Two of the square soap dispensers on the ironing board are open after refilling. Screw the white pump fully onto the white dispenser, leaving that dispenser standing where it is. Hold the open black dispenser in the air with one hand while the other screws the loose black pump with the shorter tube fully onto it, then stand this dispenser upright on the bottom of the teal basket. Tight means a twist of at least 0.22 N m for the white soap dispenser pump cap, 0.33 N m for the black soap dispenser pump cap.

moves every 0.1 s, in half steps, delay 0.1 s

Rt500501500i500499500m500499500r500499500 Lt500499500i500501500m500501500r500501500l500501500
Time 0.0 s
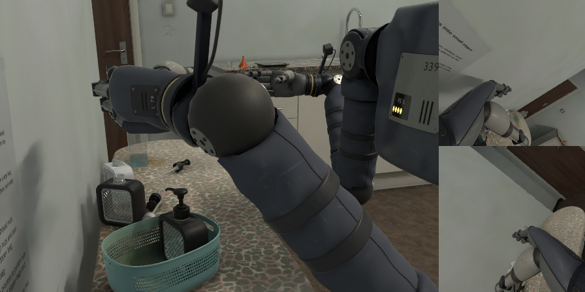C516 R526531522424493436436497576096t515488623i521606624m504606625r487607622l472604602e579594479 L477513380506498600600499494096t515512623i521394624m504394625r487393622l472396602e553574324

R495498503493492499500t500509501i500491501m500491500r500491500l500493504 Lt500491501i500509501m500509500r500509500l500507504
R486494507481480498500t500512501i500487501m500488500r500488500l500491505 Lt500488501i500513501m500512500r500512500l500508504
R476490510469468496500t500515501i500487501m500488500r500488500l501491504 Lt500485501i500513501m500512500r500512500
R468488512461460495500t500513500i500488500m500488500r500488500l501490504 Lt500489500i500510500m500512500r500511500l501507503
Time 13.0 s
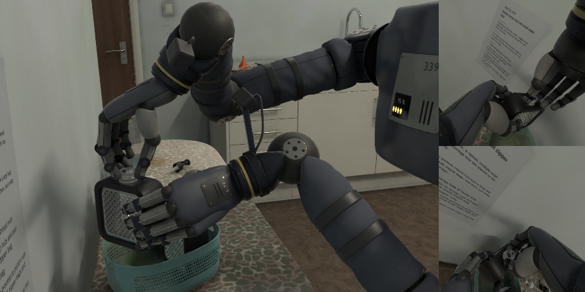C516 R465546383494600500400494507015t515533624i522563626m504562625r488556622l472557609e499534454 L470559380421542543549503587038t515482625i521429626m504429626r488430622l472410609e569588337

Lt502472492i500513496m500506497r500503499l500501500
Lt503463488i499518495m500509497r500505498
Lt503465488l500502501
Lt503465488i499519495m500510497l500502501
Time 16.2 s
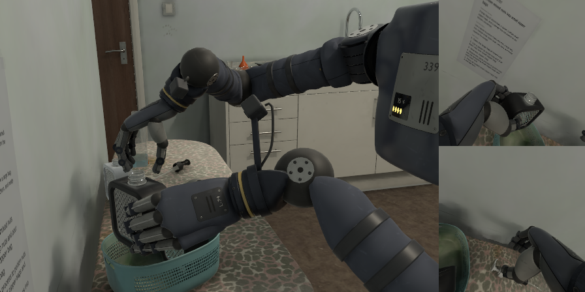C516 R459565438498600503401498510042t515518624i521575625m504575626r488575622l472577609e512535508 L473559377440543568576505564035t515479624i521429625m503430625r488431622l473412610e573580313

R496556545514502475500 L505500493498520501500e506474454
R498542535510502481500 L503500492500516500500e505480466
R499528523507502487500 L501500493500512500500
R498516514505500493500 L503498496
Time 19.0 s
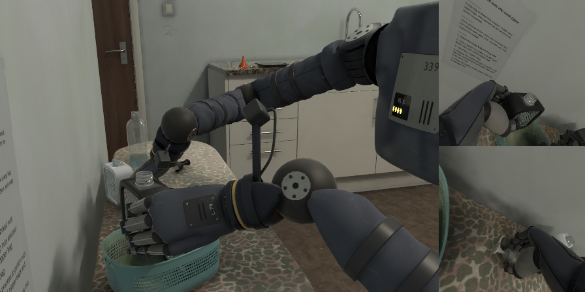C516 R459596449515598512402514512029t515526626i522565624m504575626r488575622l472577609e517544510 L474559376450544575585506553035t514479624i521429625m504430625r488430622l473412610e575574305

Rt502518496i499486495
Rt503523495
Rt504525494i499487495
Rt505525493
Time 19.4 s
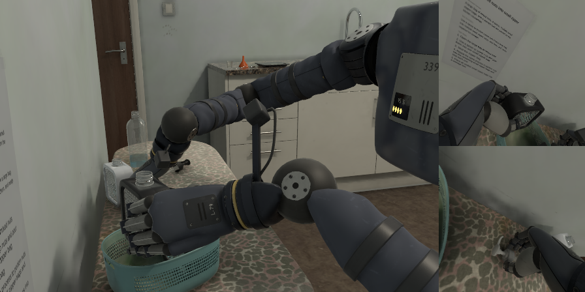C516 R459596449515598512402514512026t514529626i524566624m504575626r488575622l472577609e517544510 L474559376450544575585506553035t514479624i521430625m504430625r488430622l473412610e575574305

Rt505523494 Lt502465488r500506498
hold
hold
R506472499
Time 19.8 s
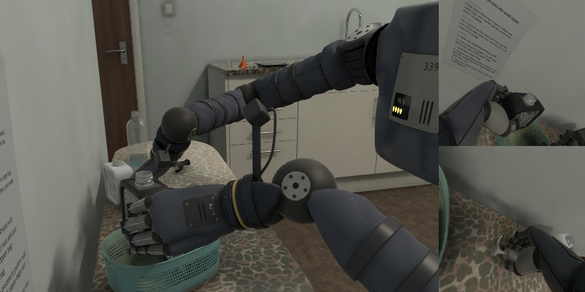C516 R459596449515598512402514512025t513530626i524567624m504575626r488575622l472577609e517544510 L474559376450544575585506553035t515479624i521429625m504430625r487430621l473412610e575574305

R512442501e496476509
R508418503495504503500e496466513
R501410506489510506500e499468516
R491422518480518510500e512474528
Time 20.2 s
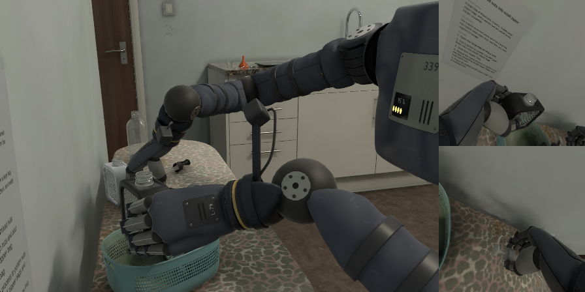C516 R460580449513599508402512515025t513531626i524567624m504575626r488575622l472577609e517538513 L474559376450544575585506553035t515479624i521429625m504430625r487430621l473412610e575574305

R487438527472526515500
R487446531468532517500
R487450531469532518500
R485454532469530518500
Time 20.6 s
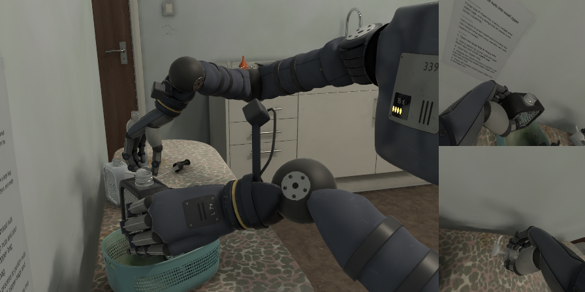C516 R457567455500599484406506535025t513531626i524567624m504575626r488575622l472577609e523534521 L474559376450544575585506553035t515479624i521429625m504430625r487430621l473412610e575574305

R485456532467530519500
R483460533465528520500
R483464533466526522500
R484468535466526522500
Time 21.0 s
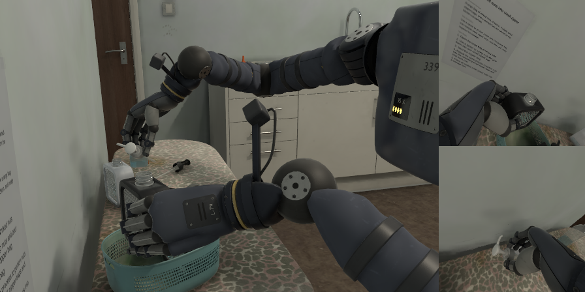C516 R452558461480590462415503553025t513531626i524567624m504575626r488575622l472577609e532532529 L474559376450544575585506553035t515479624i521429625m504430625r487430621l473412610e575574305

R484470535466526522500
R483470533466526522500
R483468533466526522500
R483470533466526522500
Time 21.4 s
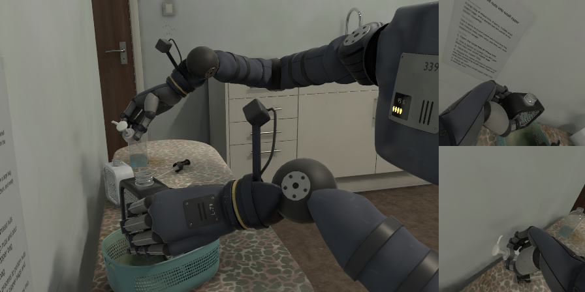C516 R448551468457573447426506567025t513531626i524567624m504575626r488575622l472577609e540529536 L474559376450544575585506553035t515479624i521429625m504430625r487430621l473412610e575574305

R483472532465528523500
R483472532465526523500
R482476534465524523500
R481484537465520525500e525480514
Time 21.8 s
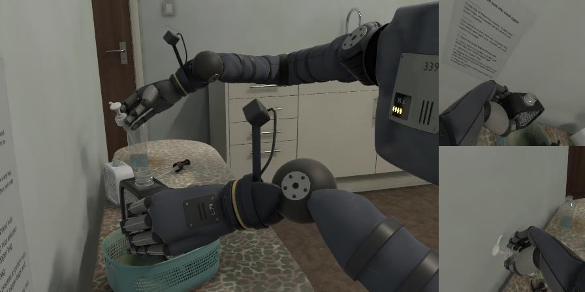C516 R443544475436549441439514578025t513531626i524567624m504575626r488575622l472577609e546526539 L474559376450544575585506553035t515479624i521429625m504430625r487430621l473412610e575574305

R478490536465514525500
R479494533469508523500
R484498526474506520500
R490500519481506515500
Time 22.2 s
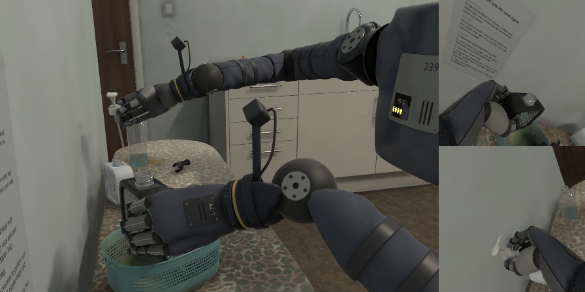C516 R438542482425521438442522578025t513531626i524567624m504575626r488575622l472577609e550524541 L474559376450544575585506553035t515479624i521429625m504430625r487430621l473412610e575574305

R493500513488504508500e504514498
R495498507494502505500
R497500504
hold
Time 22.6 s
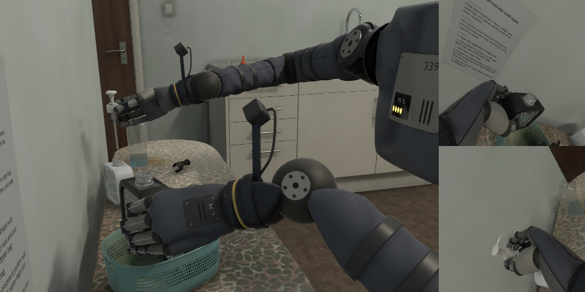C516 R437541484423516438442524578025t513531626i524567624m504575626r488575622l472577609e551526541 L474559376450544575585506553035t515479624i521429625m504430625r487430621l473412610e575574305

hold
hold
Rt503503497m500511500r500513500l503500501
Rt503499498m500515502r501515501l503512498
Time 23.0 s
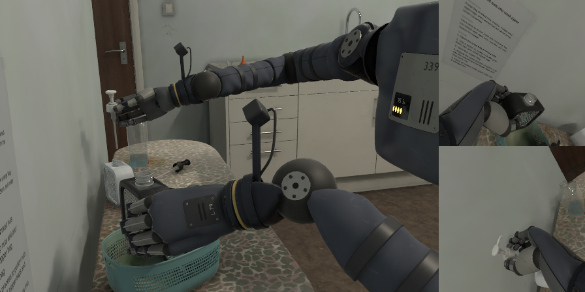C516 R437541484423516438442524578031t513527625i524564624m504582626r488583622l474578609e551526541 L474559376450544575585506553035t515479624i521429625m504430625r487430621l473412610e575574305

Rt503499498m500515502r500515500l501513498
Rt504508498m500515500r500515499l499513497
Rt504518497m500515499r499515498l498512496
Rt504519496m500515498r499513498l498510496
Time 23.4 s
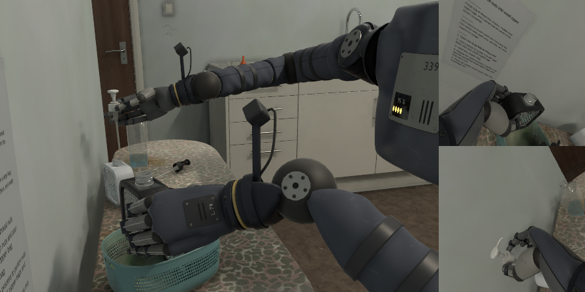C516 R437541484423516438442524578042t514522625i523559622m504600627r488600622l473594606e551526541 L474559376450544575585506553035t515479624i521429625m504430625r487430621l473412610e575574305

Rm500515497r499509498l499508497
Rt504515497i498488496r500507499
hold
hold
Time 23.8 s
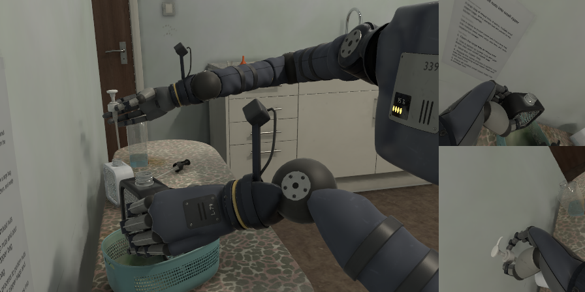C516 R437541484423516438442524578048t514524625i523562623m504614624r487611620l472603603e551526541 L474559376450544575585506553035t515479624i521429625m504430625r487430621l473412610e575574305

R498510501501504502500e497522495
R496518502502508504500e498540492
R495520503503508505500e497540490
R495514503503506505500e498532492
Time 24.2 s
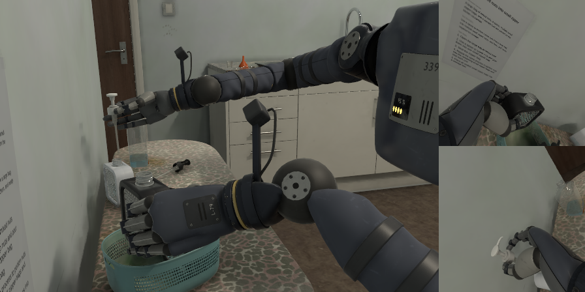C516 R436544484420515441445522580049t515524625i523561623m504614624r487612620l472603603e551532539 L474559376450544575585505553035t515479624i521429625m504430625r487430621l473412610e575574305

R499512503e501526493
R500512500e504522495
R500518500e504520495
R500526500e503524494
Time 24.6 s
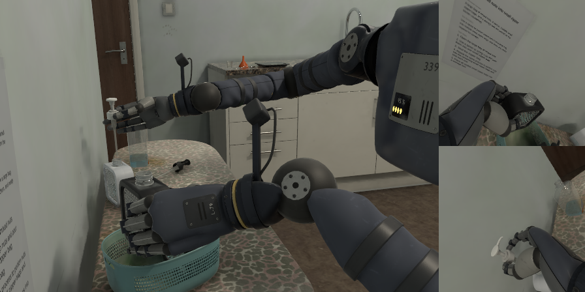C516 R435547484419514442445520581049t515524625i523561623m504614624r487612620l472603603e551537538 L474559376450544575585506553035t515479624i521429625m504430625r487430621l473412610e575574305

R500536500e508538489
R502546499e511552483
R502554499e518564477
R500558500e518572470
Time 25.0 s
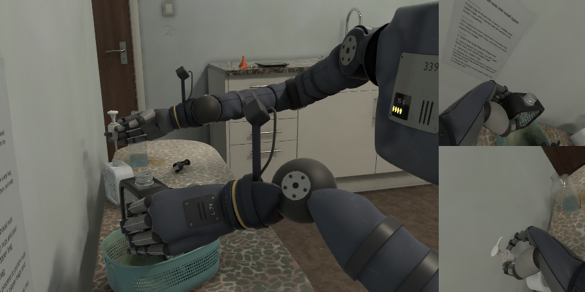C516 R436557484420514442445520581049t515524625i523561623m504614624r487612620l472603603e554547535 L474559376450544575585506553035t515479624i521429625m504430625r487430621l473412610e575574305

R500556500e519570468
R500550500e519560468
R500538500e515546472
R502526499e510532479
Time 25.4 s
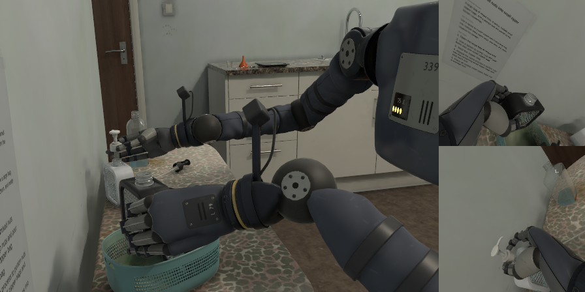C516 R435568484420514442445520581049t515524625i523561623m504614624r487612620l472603603e558560528 L474559376450544575585506553035t515479624i521429625m504430625r487430621l473412610e575574305

R500516500e508524485
R500508500e505518488
R500504500e503514489
Re504512491
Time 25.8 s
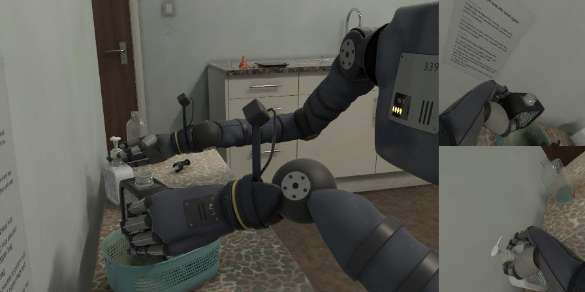C516 R435570484420514442445520581049t515524625i523561623m504614624r487612620l472603603e559564526 L474559376450544575585506553035t515479624i521429625m504430625r487430621l473412610e575574305

hold
Lt503465488i500519495r500505499
hold
hold
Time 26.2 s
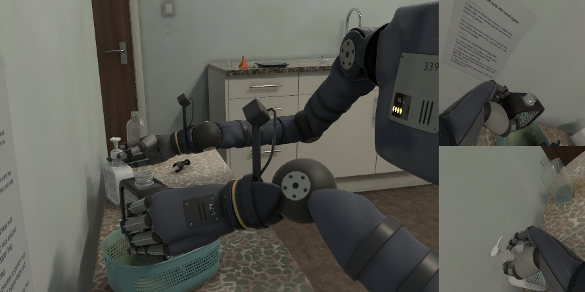C516 R435570484420514442445520581049t515524625i523561623m504614624r487612620l472603603e559565525 L474559376450544575585506553035t515479624i521429626m504430625r487430622l473412610e575574305

R500500500502500499500e500504496
R499502498e500510491
R499508498501500497500e501514488
R499510498e502516487
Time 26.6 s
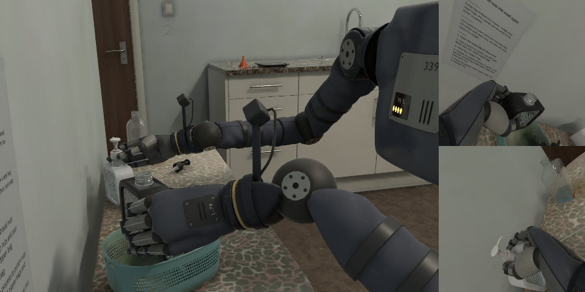C516 R435572484420516442446520581049t515524625i523561623m504614624r487612620l472603603e560567523 L474560376450544575585505553035t515479624i521429626m504430625r487430622l472412610e575574305

R498506501e502516487
R497504499e502514487
R499504498e502512487
R504504498e505512488
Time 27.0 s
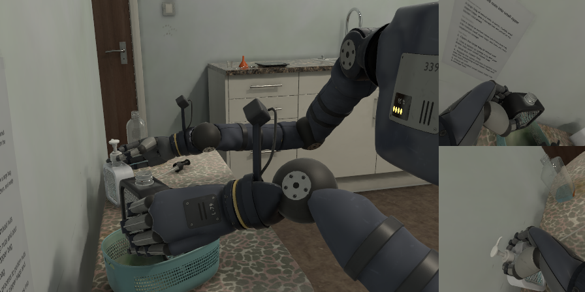C516 R435572484420516442446520581049t515524625i523561623m504614624r487612620l472603603e560570521 L474559376450544575585506553035t515479624i521429626m504430625r487430622l472412610e575574305

R504504500e506508495
R503504501e504502498
R501506502e502500499
R499506503
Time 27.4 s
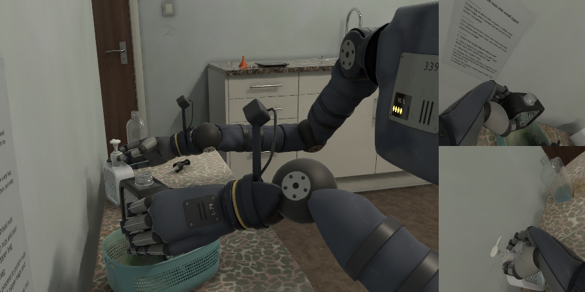C516 R435572484420515442446520581049t515524625i523561624m504614624r487612620l472603603e561571520 L474559376450544575585506553035t515479624i521429626m504430625r487430622l472412610e575574305

R499508503
R500510500
R500512500
R500510500
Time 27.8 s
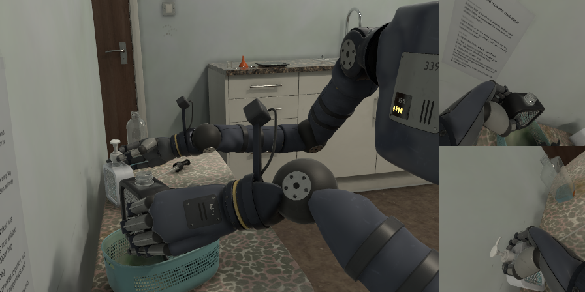C516 R435572484420515442445520581049t515524625i524561623m504614624r487612620l472603603e561571519 L474559376450544575585506553035t515479624i521429626m504430625r487430622l472412610e575574305

R500510500
hold
hold
R500502500
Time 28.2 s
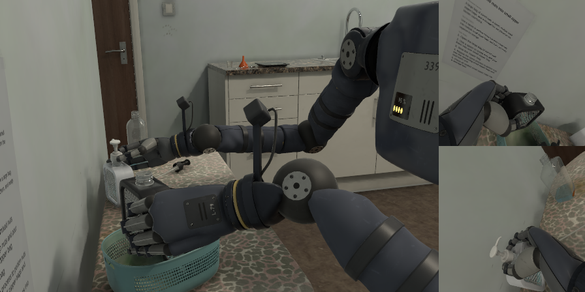C516 R435572484420515442445520581049t515524625i524561623m504614624r487612620l472603603e561571519 L474559376450544575585506553035t515479624i521429626m504430625r487430622l472412610e575574305

R500496500
R499496503
R499496503
R499498503
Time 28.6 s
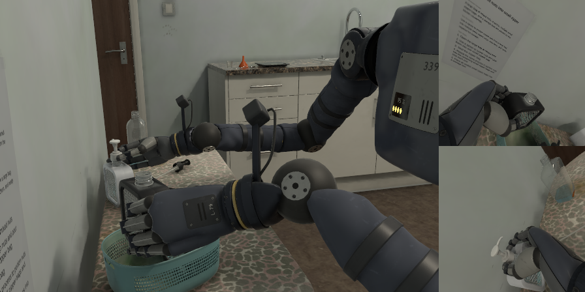C516 R435572484420516442446521581049t515524625i523561624m504614624r487612620l472603603e561571520 L474559376450544575585505553035t515479624i521429626m504430625r487430622l472412610e575574305

R500502500
R500506500
R500508500
R500508500
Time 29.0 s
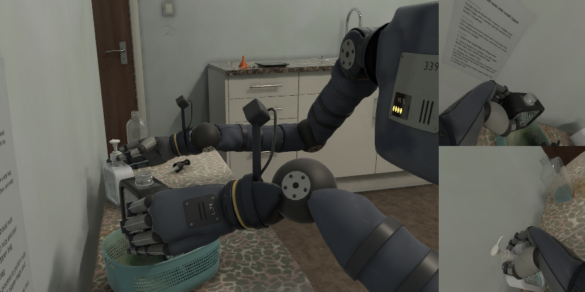C516 R435573485420516442446520581049t517524625i523561624m504614624r487612620l472603603e561571520 L474559376450544575585506553035t515479624i521429626m504430625r487430622l472412610e575574305

R500510500
hold
hold
hold
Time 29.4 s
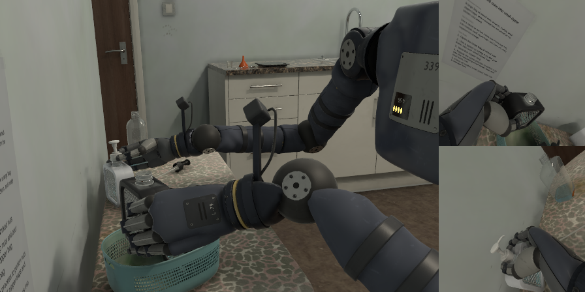C516 R435573485420515442446520581049t519523625i523561624m504614624r487612620l472603603e561571520 L474559376450544575585506553035t515479624i521429626m504430625r487430622l472412610e575574305

R501504497
R503502496
R503502496
R502502495
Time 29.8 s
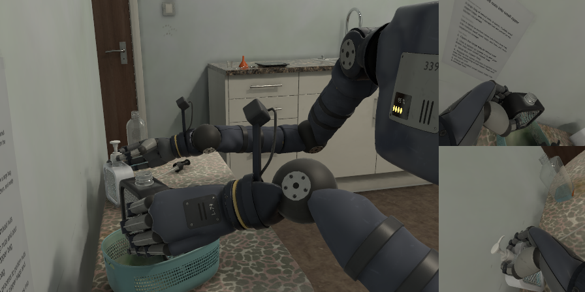C516 R435573484420516443446521581049t516524625i523561624m504614624r487612620l472603603e561572519 L474560376450544575585506553035t515479624i521429626m504430625r487430622l472412610e575574305

hold
R500500500
Lt501466488r501506498
hold
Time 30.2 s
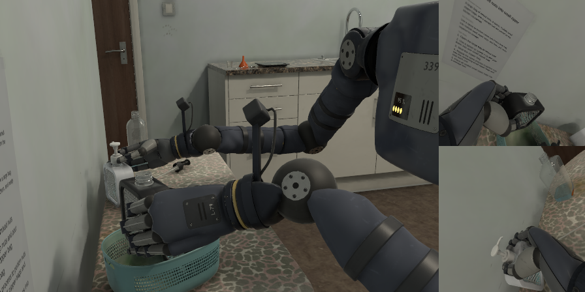C516 R435574484420516442446520581049t515524625i523561624m504614624r487612620l472603603e561572519 L474559376450544575585506553035t515479624i521429626m504430625r487430621l473412610e575574305

R500502500
hold
hold
hold
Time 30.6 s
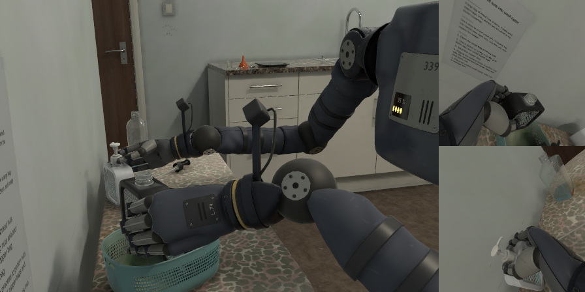C516 R435574484420516442446520581049t515524625i523561624m504614624r487612620l472603603e561572519 L474559376450544575585506553035t515479624i521429626m504430625r488430621l473412610e575574305

Rt500488498i500507499r500502499l498504498
Rt499487498i499507499
Rl499504498
Ri499510500r500501500
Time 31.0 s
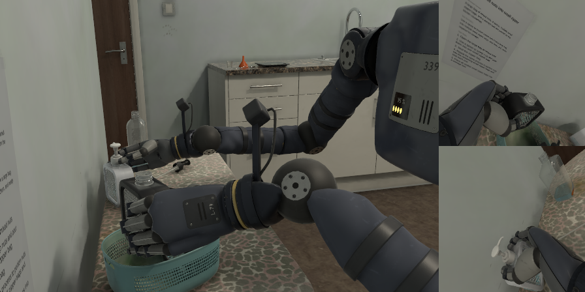C516 R435574484420516442446520581063t514513623i522568623m504614624r487614619l470607601e561572519 L474559376450544575585506553035t515479624i521429626m504430625r488430621l473412610e575574305

Rt500498500i500509502l500501499
Ri499505502
hold
Ri499499501
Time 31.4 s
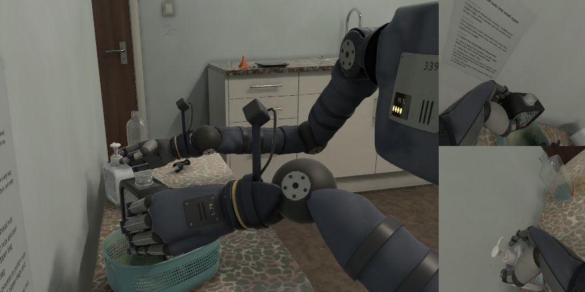C516 R435574484420516442446520581069t514511623i521576625m504614624r487614619l471605602e561572519 L474559376450544575585506553035t515479624i521429626m504430625r488430621l473412610e575574305

hold
hold
R513494507e511492512
R525490514e522486520
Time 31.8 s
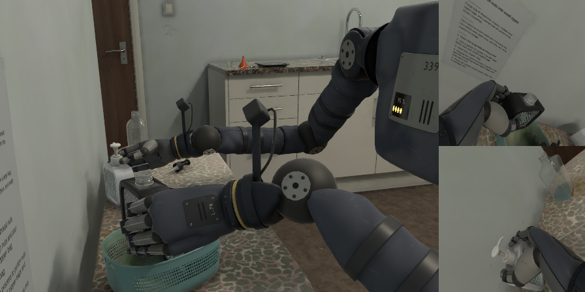C516 R436573485420516442446520581069t514511623i521575625m504614624r487614619l471605602e562571520 L474560376450544575585505553035t515479624i521429626m504430625r488430621l473412610e575574305

R531488516e529486521
R530490514e528488519
R521494510e520492512
R510496506e510496506
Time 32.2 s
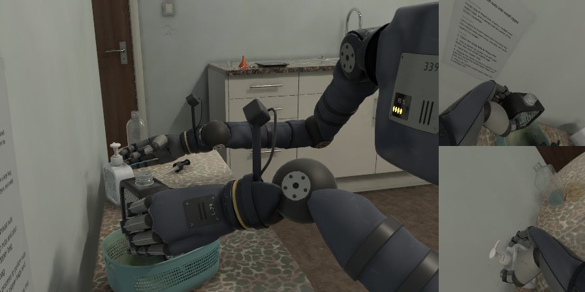C516 R442572488420516443446521581069t514511623i521575625m504614624r487614619l471605602e567569524 L474559376450544575585506553035t515479624i521429626m504430625r488430621l473412610e575574305

Re503498501
hold
hold
hold
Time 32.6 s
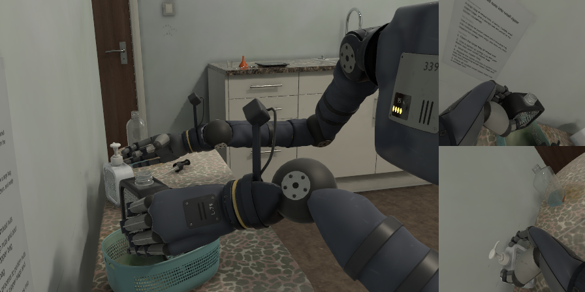C516 R442571488420516442446520581069t514511623i521575625m504614624r487614619l471605602e568568524 L474559376450544575585506553035t515479624i521429626m504430625r488430621l473412610e575574305

R500472500511492494500t501507501m500484501r500484503l501492504
R497446499525484487500m500480501r500481503l501490505e466394574
R495438498535478480500r500485501l501489505 Lt502465488r500505499
R494444497537474476500m500488500r500488500l500488503
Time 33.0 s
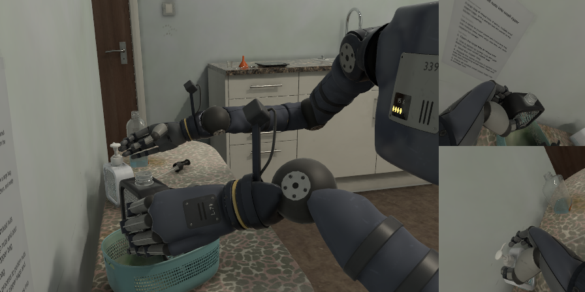C516 R442563488428532438439513578053t515517624i521575625m504596625r487596622l473592608e562550536 L474559376450544575585506553035t515479624i521429626m504430625r488430621l473412610e575574305

R494460497541472474500t500501500m500488500r500488500l500487501
R493478499543472475500m500488500r500488500
R490488503543472475500m500488500r500488500l499495498
R488490499541470474500t500502500i500498500m500501500r500491500
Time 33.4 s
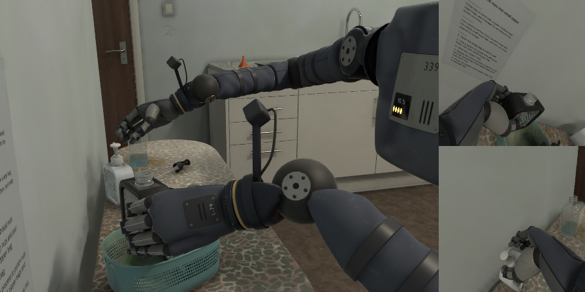C516 R441558488449562441425502567045t515518624i521575625m504581625r487581622l473578609e553528541 L474559376450544575585506553035t515479624i521429626m504430625r487430621l473412610e575574305

R490492494541470474500t501513498i500493499m500501500
R491492491542468476500t499500500i500499500m500499500
R491494491537462485500t500506499i500497500m500493500
R491496491530454493500t499493501i500505501
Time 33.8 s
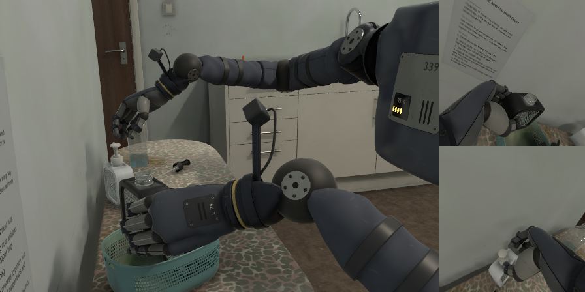C516 R440557487474585453411498546037t515523624i521572625m504579625r487576622l472578609e544532537 L474559376450544575585505553035t515479624i521429626m504430625r487430621l473412610e575574305

R493498495523450501500i500504500
R494498497519446506500
R494500497518446509500
R493498495518446509500
